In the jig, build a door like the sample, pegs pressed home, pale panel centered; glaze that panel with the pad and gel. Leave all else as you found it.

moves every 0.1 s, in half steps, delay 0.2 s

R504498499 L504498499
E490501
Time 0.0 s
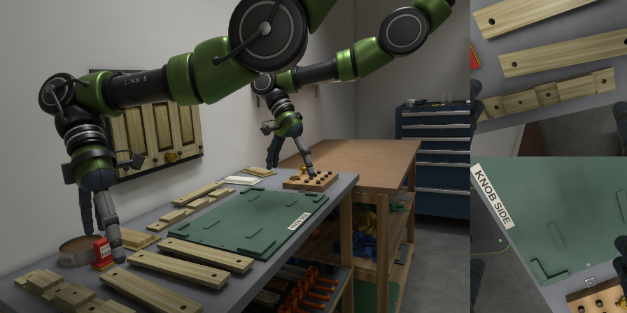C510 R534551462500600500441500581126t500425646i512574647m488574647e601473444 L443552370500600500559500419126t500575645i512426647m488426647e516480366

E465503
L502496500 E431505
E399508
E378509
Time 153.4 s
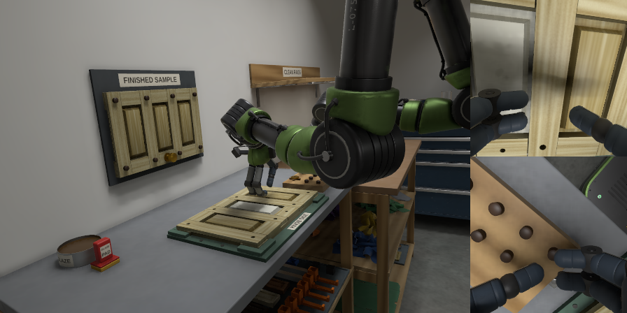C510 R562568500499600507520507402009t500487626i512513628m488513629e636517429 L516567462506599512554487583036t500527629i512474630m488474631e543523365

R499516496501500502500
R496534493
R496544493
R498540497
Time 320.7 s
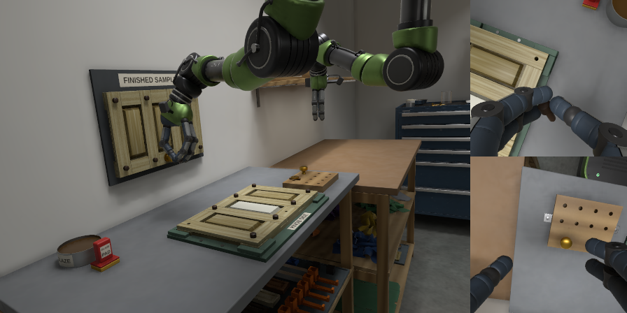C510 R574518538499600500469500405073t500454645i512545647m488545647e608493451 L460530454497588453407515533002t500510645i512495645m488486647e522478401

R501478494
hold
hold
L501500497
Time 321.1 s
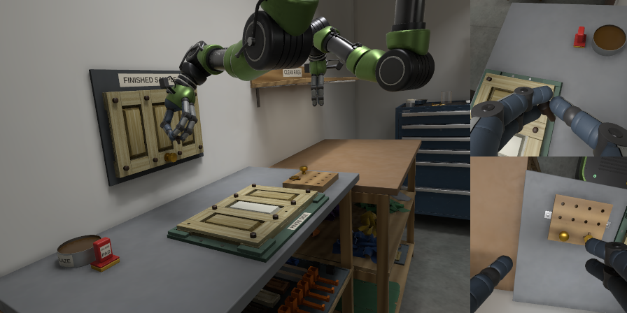C510 R574511538499600500469499405073t500454645i512545647m488545647e606493453 L460521452492578438411522541002t500510645i512495645m488486647e522476403

hold
R501504497e498506504 L501504497e498504501
R502514496e498518504 L501516497e497516502
R502530496e498532504 L501530497e497530502
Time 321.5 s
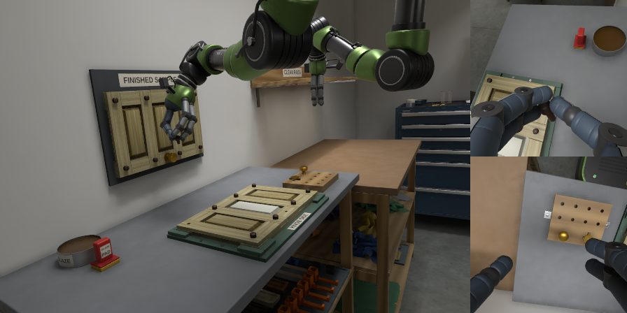C510 R574511538499600500469499405073t500454645i512545647m488545647e606493453 L460521452492578438411523541002t500510645i512495645m488486647e522476403

R501542497e499544503 L501544497e498542504
R501554497e500550500 L501554497e498548501
R501562497e501552497 L501562497e498550501
R501560497e502552499 L502558496e498550501
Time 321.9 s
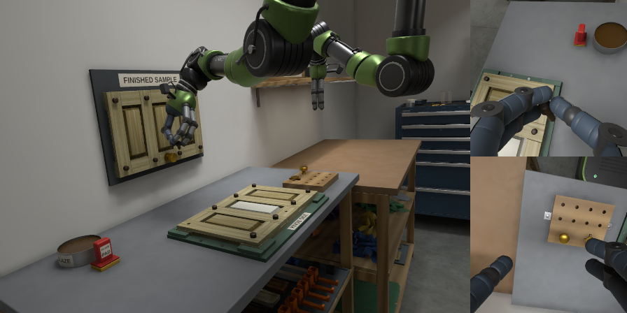C510 R574515538499600499469499405073t500454645i512545647m488545647e606498453 L460525452492578438411523541002t500510645i512495645m488486647e522481404

R501554497e498550501 L502554496e498550501
R501548497e499550503 L502550496e498550501
R501546497e498550504 L501548497e497548502
R501548497e498550504 L501548497e497548502
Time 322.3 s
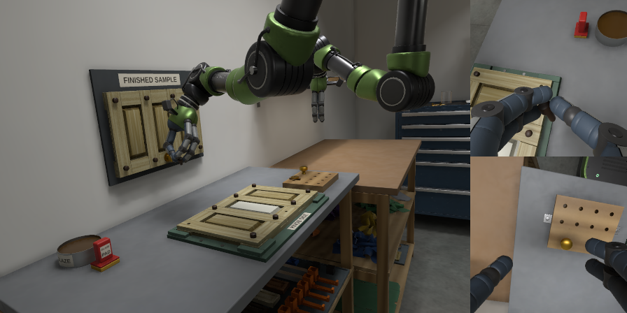C510 R574527538499600499469499405073t500454645i512545647m488545647e607509452 L460537452492578438411523540002t500510645i512495645m488486647e523492403

R501548497e499550503 L501548497e497548502
R501546497e498550504 L501548497e498548501
R501546497e498550504 L501548497e498548501
R501546497e498550504 L501546497e497548502
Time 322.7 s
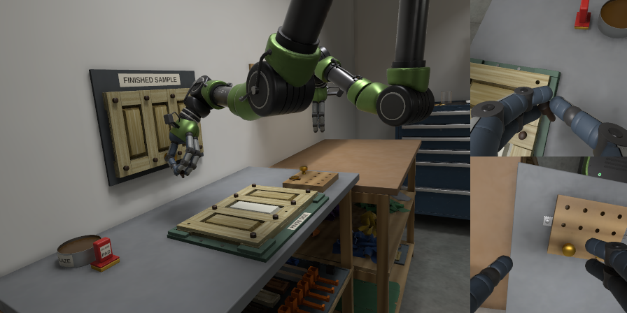C510 R574536538499600499469499405073t500454645i512545647m488545647e607518452 L460546452492578438411523540002t500510645i512495645m488486647e522501403

R501550497e498550501 L501548497e498548501
R501550497e498550501 L501550497e498548501
R501548497e499550503 L501548497e498548501
R501546497e498550504 L501548497e498548501
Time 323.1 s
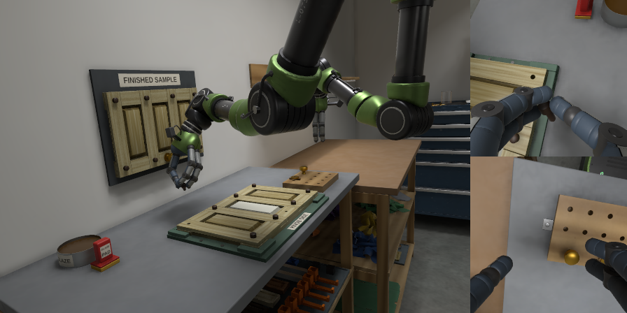C510 R574544538499600500469499405073t500454645i512545647m488545647e607524453 L460553452492578438411523541002t500510645i512495645m488486647e522507403

R501544497e498550504 L501544497e498548501
R501538497e497550507 L501538497e497548502
R501526497e496540508 L501526497e497538502
hold
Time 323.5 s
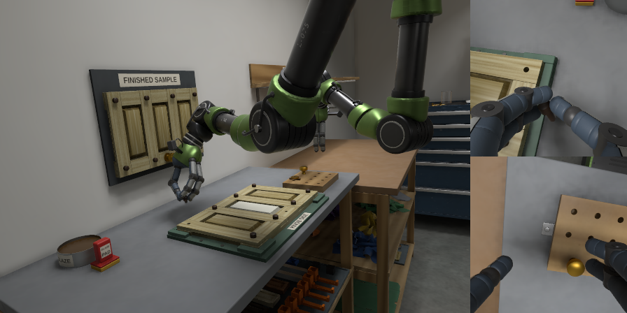C510 R574553538499600499469499405073t500454645i512545647m488545647e607535453 L460563452492578438411522541002t500510645i512495645m488486647e522518403

hold
hold
R502500496
hold
